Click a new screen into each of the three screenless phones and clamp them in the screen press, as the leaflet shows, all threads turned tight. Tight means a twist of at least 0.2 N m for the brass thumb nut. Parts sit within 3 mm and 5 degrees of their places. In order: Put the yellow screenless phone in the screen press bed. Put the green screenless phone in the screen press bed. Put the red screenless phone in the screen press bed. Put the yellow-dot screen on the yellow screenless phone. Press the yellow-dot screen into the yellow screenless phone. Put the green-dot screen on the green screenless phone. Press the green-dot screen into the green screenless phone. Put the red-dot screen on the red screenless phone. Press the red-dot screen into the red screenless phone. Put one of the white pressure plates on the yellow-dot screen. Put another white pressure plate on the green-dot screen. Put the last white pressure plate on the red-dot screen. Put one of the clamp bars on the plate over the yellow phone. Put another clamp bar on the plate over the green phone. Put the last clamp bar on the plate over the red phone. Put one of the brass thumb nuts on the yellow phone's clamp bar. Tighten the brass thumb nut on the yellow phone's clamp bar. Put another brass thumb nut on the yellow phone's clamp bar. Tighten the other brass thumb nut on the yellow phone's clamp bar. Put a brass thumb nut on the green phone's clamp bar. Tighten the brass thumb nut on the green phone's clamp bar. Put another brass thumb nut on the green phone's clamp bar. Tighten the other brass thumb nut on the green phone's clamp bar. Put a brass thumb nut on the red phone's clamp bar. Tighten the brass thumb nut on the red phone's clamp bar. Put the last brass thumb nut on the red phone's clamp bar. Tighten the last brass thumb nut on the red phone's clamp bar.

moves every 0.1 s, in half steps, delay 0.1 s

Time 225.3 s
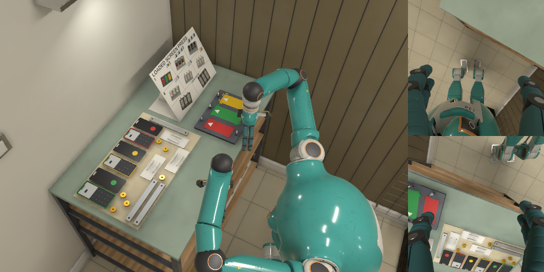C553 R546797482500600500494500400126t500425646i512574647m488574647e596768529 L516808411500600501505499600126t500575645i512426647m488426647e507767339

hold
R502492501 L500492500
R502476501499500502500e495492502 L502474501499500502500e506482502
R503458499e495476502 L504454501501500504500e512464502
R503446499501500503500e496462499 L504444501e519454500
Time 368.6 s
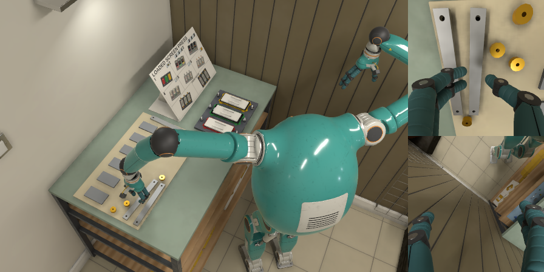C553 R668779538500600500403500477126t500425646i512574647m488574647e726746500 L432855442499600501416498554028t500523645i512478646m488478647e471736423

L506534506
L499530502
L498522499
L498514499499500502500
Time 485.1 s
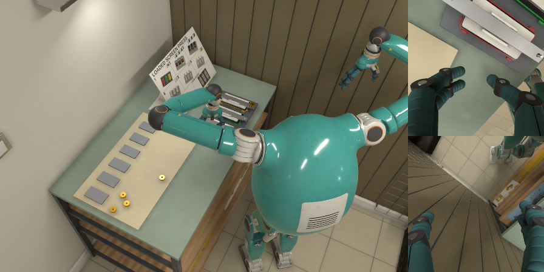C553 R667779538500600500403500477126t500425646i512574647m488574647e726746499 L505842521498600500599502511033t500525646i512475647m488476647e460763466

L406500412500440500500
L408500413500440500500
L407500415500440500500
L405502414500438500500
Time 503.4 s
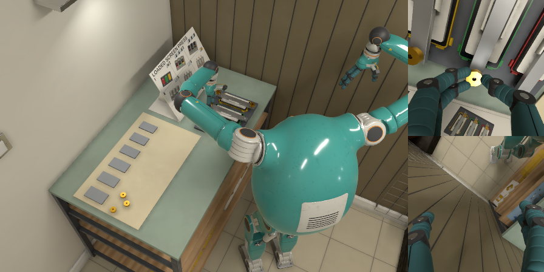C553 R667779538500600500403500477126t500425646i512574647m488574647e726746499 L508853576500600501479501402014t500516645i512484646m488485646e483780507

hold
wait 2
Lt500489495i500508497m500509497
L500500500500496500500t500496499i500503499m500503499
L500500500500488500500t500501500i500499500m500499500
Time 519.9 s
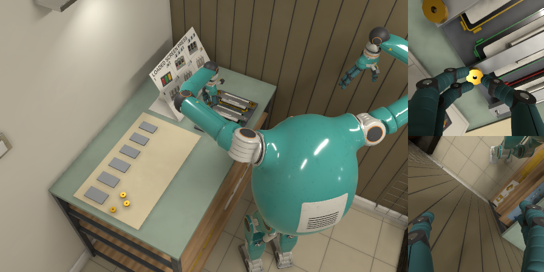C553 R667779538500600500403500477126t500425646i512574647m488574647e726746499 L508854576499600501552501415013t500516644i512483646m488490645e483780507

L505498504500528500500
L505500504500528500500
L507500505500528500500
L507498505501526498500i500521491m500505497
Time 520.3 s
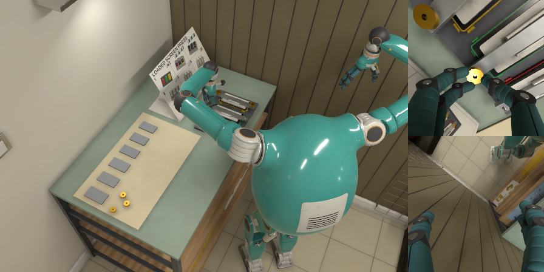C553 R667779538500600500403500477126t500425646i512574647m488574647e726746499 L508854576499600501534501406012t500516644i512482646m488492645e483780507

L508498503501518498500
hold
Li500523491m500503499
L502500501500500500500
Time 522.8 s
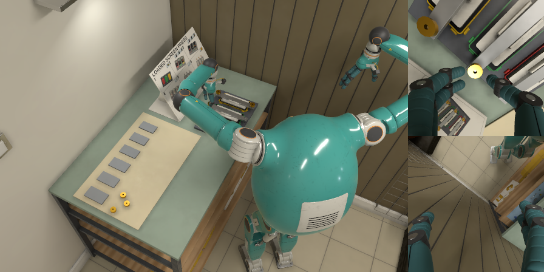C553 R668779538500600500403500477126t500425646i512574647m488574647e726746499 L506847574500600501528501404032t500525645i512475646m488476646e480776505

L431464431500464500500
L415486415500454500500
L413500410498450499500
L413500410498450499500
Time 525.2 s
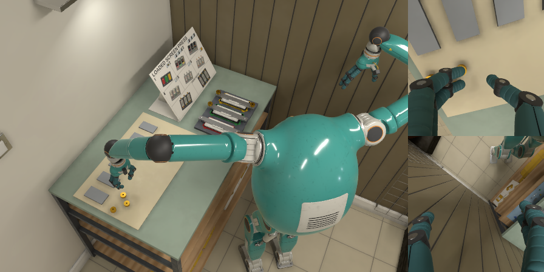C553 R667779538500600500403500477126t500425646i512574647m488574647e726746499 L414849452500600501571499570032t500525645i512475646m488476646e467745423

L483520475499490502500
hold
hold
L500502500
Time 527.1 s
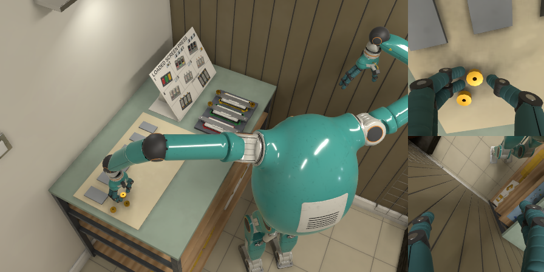C553 R667779538500600500403500477126t500425646i512574647m488574647e726746499 L413862447501600500567500574029t500523645i512477646m488477646e463751429

Lt500496500i500505500m500504500
Lt500496500i500505500m500504500
Lt500496500i500505500m500504500
Lt500501500i500500501m500504500
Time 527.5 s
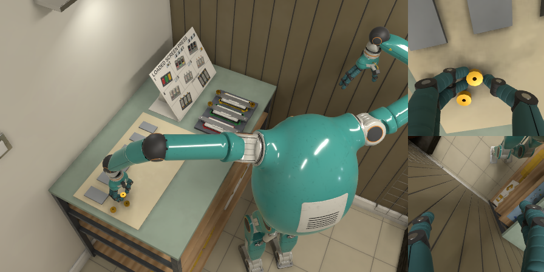C553 R667779538500600500403500477126t500425646i512574647m488574647e726746499 L413862447501600500567500574019t500518646i512482647m488482646e463751429

Lt500499500i500501500m500500501
Lt500495498i500504498m500502499
Lt500492498i500506498m500503499
Lt500496499i500503499m500502499
Lt500496499i500503499m500503499
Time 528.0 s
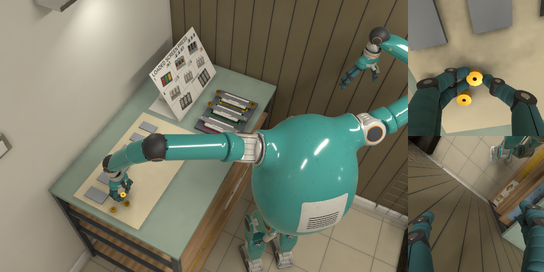C553 R667779538500600500403500477126t500425646i512574647m488574647e726746499 L413862447501600500567500574018t500517645i512483647m488482647e463751429

Lt500495498i500504498
Lm500504499
Lt500493498i500506499m500505499
L500496500i500506499
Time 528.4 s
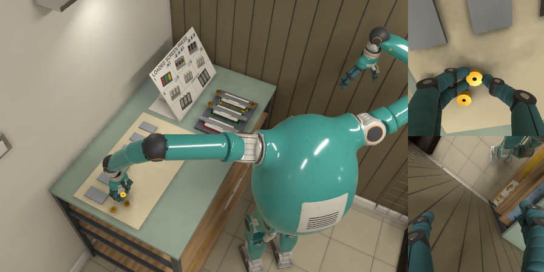C553 R667779538500600500403500477126t500425646i512574647m488574647e726746499 L413862447501600500567500574018t500517645i512483646m488482647e463751429

L500474500m500505498
L501448503i500506498
L514424509500496500500
L530418523500488500500t500493497
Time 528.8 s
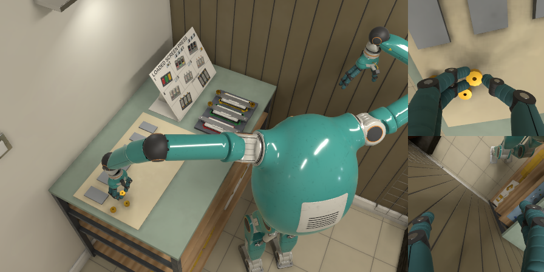C553 R667779538500600500403500477126t500425646i512574647m488574647e726746499 L413854447501600500567500574017t500517646i512483647m488483646e466745424

L557444543498474499500i500507497e528464467
L584478563498458499500t500492497m500506498
L594494575498450499500
L597498574498448499500i500507498
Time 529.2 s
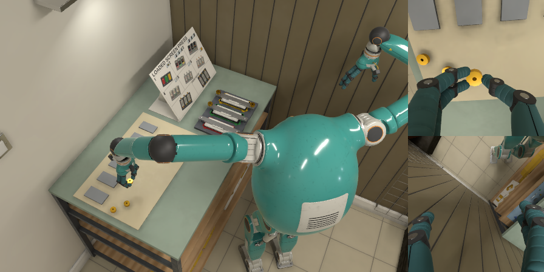C553 R668779538500600500403500477126t500425646i512574647m488574647e726746499 L428844458500600499548500588017t500517645i512483646m488483646e471738420

L595498573500448500500
L595498573500448500500
L597498574500446500500
L595498573500446500500
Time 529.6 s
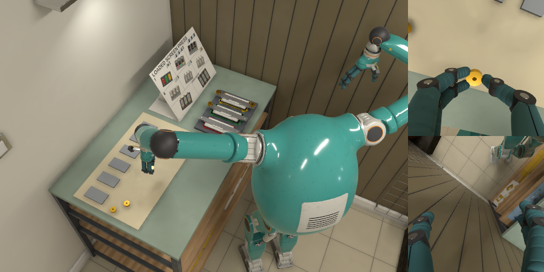C553 R668779538500600500403500477126t500425646i512574647m488574647e726746499 L448844475500600500511500599017t500517645i512483647m488483646e470737423

L595498573500448500500
L595500573500448500500
L595500573500446500500
L594498575500446500500
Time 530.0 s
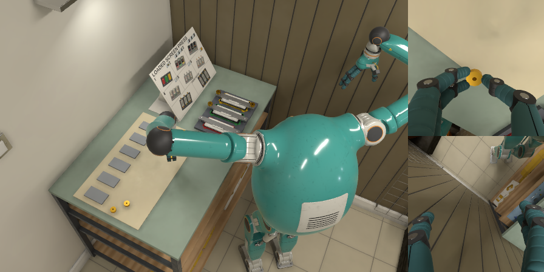C553 R668779538500600500403500477126t500425646i512574647m488574647e726746499 L469843491500600500472500596017t500517645i512483647m488483646e464745431

L594498575500448500500
L595498573500448500500e470576579
Re501504504 L595498573500448500500e480576595
L594498575500448500500e492576609
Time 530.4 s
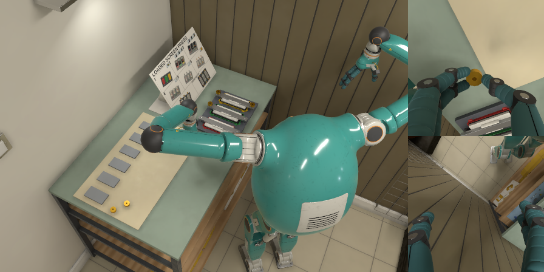C553 R667779538500600500403500477126t500425646i512574647m488574647e726747500 L490843508500600500438500578017t500517645i512483647m488483646e458761449

L594496575502448501500e505572614
L596500576500448500500e519568621
L596498576500448500500
L595500573500448500500
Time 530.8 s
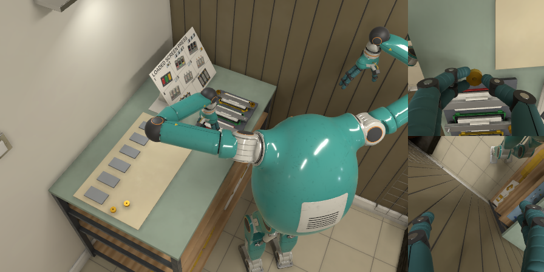C553 R667779538500600500403500477126t500425646i512574647m488574647e726746499 L511843525500600500413500549017t500517645i512483647m488483646e462776475

L595502573502448501500
L597500574502448501500
L591502572500452500500
L585504566500456500500
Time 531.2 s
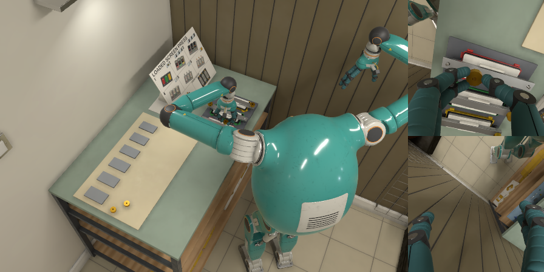C553 R667779538500600500403500477126t500425646i512574647m488574647e726746499 L532843541500600500401500513017t500517645i512483647m488483646e475785498

L575506558500464500500
L562508547502472501500
L549510536502480501500
L537508528503486499500
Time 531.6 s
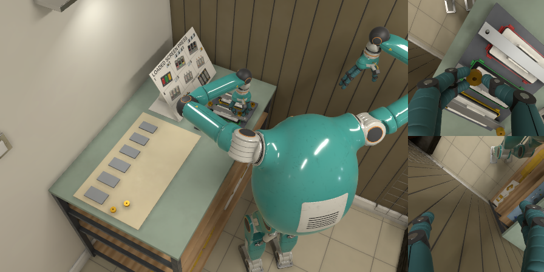C553 R668779538500600500403500477126t500425646i512574647m488574647e726746499 L548845553499600499401499488017t500517645i512483647m488483646e489788511

L518506515501492498500
L505502504
hold
hold
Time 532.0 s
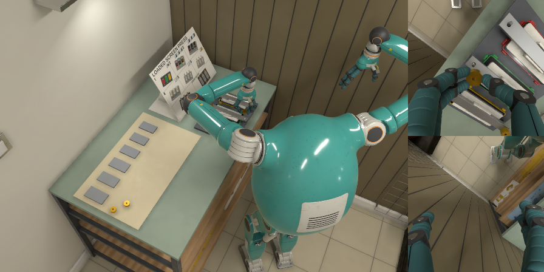C553 R667779538500600500403500477126t500425646i512574647m488574647e726746499 L551846556500600499402500483017t500517645i512483647m488483646e491789512

L502510494503490499500
L506518489504482499500
L505520491503486499500
L503518497
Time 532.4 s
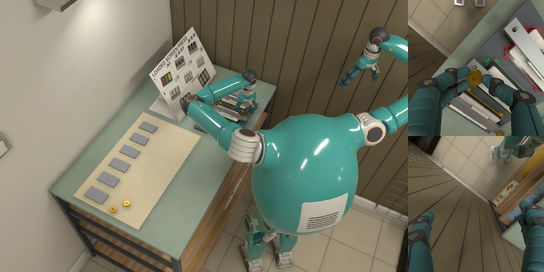C553 R667779538500600500403500477126t500425646i512574647m488574647e726746499 L552849555500600501403501474017t500517645i512483647m488483646e490791511

L500518500
L500518500e500500500
L500514500
L500510500
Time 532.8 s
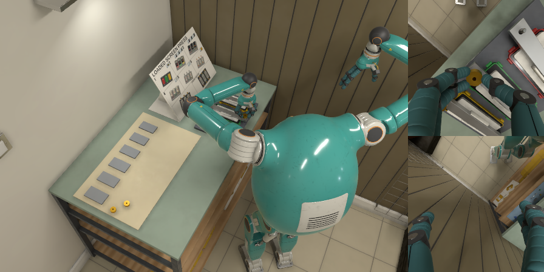C553 R667779538500600500403500477126t500425646i512574647m488574647e726746499 L552852555501600501404501474017t500517645i512483647m488483646e491792511

L498508499
hold
hold
L499500502500516500500t500490497i500509497m500506498
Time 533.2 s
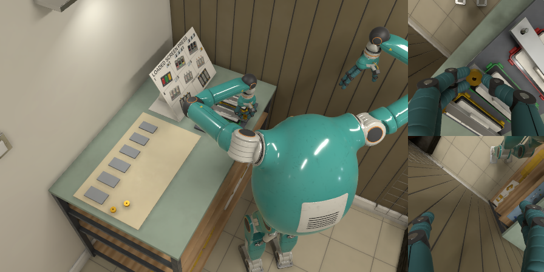C553 R668779538500600500403500477126t500425646i512574647m488574647e726746499 L552853554501600501403501474016t500517645i512483647m488484646e491793511

L499502502500538500500t500486494i500513495m500510496
L499502502500562500500t500485494m500511496
L501502503501582503500i500514495
L501502503501598503500
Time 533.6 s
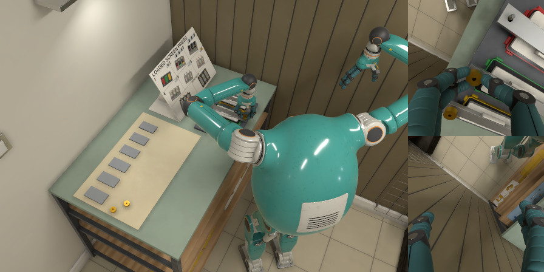C553 R667779538500600500403500477126t500425646i512574647m488574647e726746499 L552853555501600501401500517015t500516645i512483647m488484646e491791511

L501502503500608500500
L501502503500612500500
L502502501502612501500
L502502501501610503500
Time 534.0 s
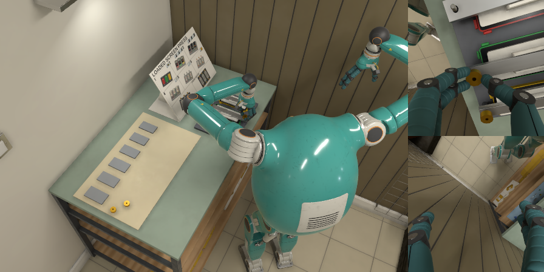C553 R668779538500600500403500477126t500425646i512574647m488574647e726746499 L552853555501600501445499584015t500516645i512484646m488484646e491788512

L502502501501612503500
L502502501500612500500
L501502498500610500500
L501502498502610501500
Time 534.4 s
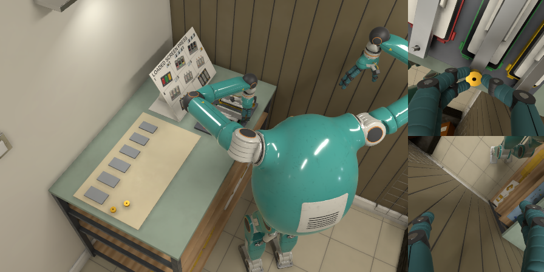C553 R668779538500600500403500477126t500425646i512574647m488574647e726746499 L553853555501600501526499597015t500516645i512484646m488484646e491786513

L501502498501610503500
L501502498501610503500
L501502498500612500500
L499502497500612500500
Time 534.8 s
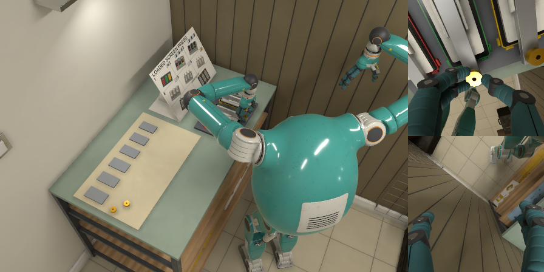C553 R668779538500600500403500477126t500425646i512574647m488574647e726746499 L553853555500600501589499546015t500516645i512484646m488484646e491784514

L499502497502612501500e499484502
L499502497502612501500
L498502499500612500500
L498502499499612502500
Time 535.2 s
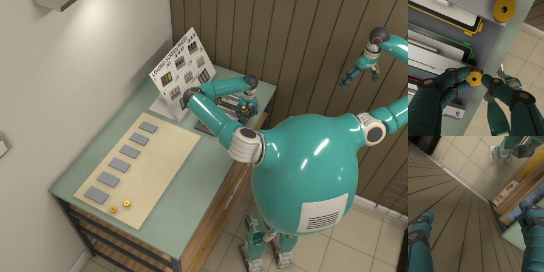C553 R668779538500600500403500477126t500425646i512574647m488574647e726746499 L553853554501600501594500465015t500516645i512484646m488484646e491781514

L498502499501612503500
L498502499500610500500
L496502499500612500500
L497502501500610500500
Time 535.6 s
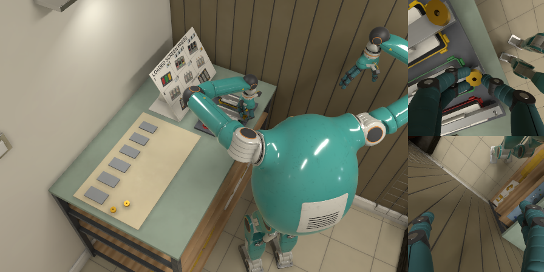C553 R668779538500600500403500477126t500425646i512574647m488574647e726746499 L553853554501600501536501407015t500516645i512484646m488484646e491780514

L497502501500610500500
L497502501500612500500
L497502501502608501500
L497502501501594503500
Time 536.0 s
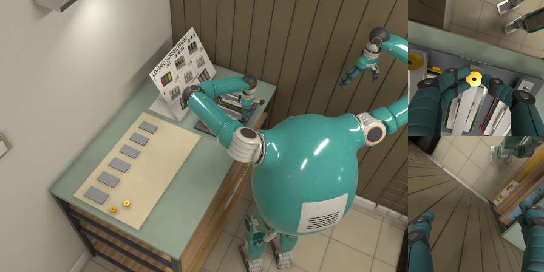C553 R668779538500600500403500477126t500425646i512574647m488574647e726746499 L552853554501600501456502410015t500516645i512484646m488484646e491778514

L499502502499576502500
L499502502500544500500
L500502500
L500502500500502500500
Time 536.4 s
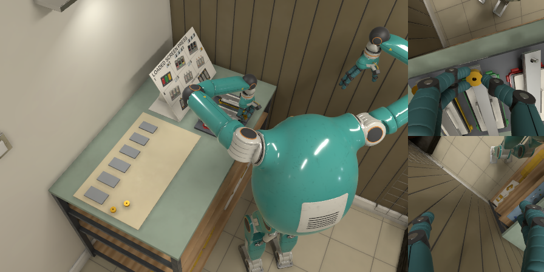C553 R668779538500600500403500477126t500425646i512574647m488574647e726746499 L552853554501600501427502431015t500516645i512484646m488484646e491778514

hold
hold
Lt500489495i500510496m500507498
L500502500500496500500t500496499i500504499m500502500
L500502500500488500500t500501500i500499500m500499500
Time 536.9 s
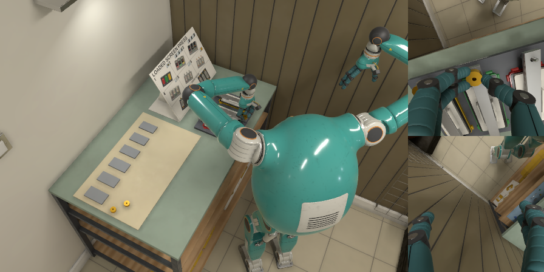C553 R668779538500600500403500477126t500425646i512574647m488574647e726746499 L552853554501600501428501431016t500516645i512483647m488484646e491778514

L500502500500462500500t500502500i500498500m500498500e501496503
L503502499500432500500t500503500i500497500m500497500
L503500499500406500500t500504500i500496500m500496500
L502498501501392498500
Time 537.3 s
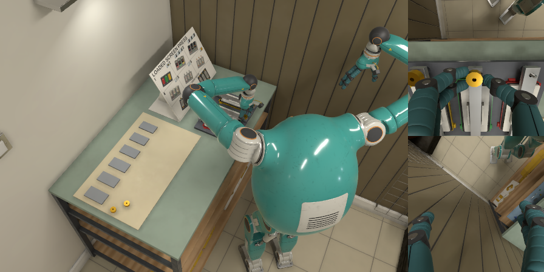C553 R668779538500600500403500477126t500425646i512574647m488574647e726746500 L552854554500600501466501406022t500520645i512480647m488481646e491778514

L502500501499388497500m500499500
L503500499498386499500t500502500
L504500499500386500500m500499500
L504500501501384498500
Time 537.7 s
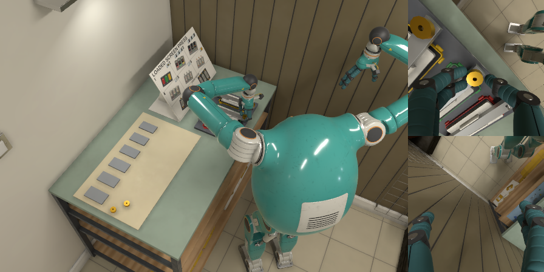C553 R667779538500600500403500477126t500425646i512574647m488574647e726746500 L553854554500600501549501413027t500523645i512478647m488479646e491780514

L501500503501386498500
L499500502500386500500e502502501
L501500503498386499500
L501500503499386497500
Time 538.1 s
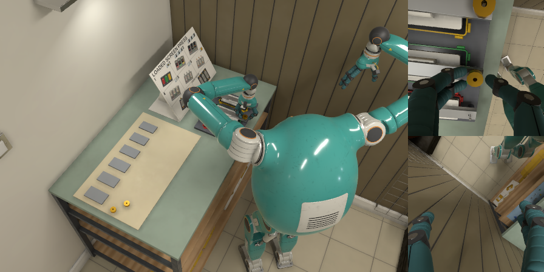C553 R667779538500600500403500477126t500425646i512574647m488574647e726746499 L553853555500600501598500480028t500523645i512478647m488478646e491781514

L499500502501384498500
L499500502500386500500
L499498502498388499500
L499500502498386499500
